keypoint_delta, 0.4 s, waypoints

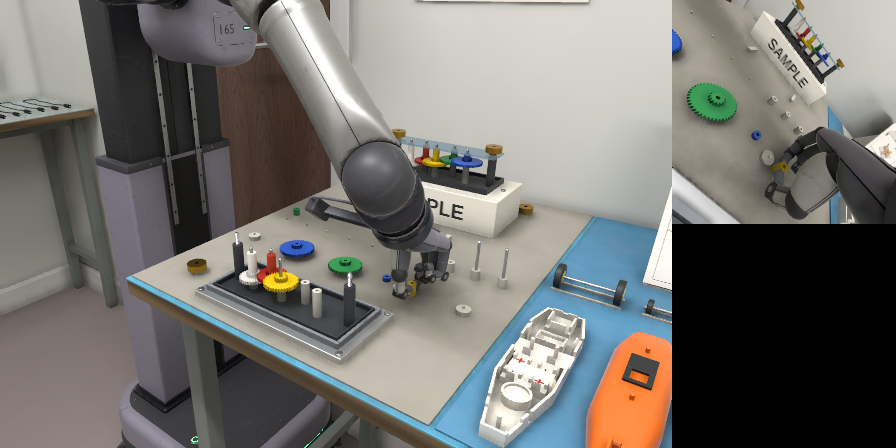R 96 338 560, 0 100 0, 66 0 75, 2, tips 15 27 90, 16 48 91, 5 37 60, -9 34 53. Base. Camera 342, 0 40 92, 100 0 0

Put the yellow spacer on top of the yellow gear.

R500486500503500504497500497t500504499i500496499m500500497r500500497 B500500500
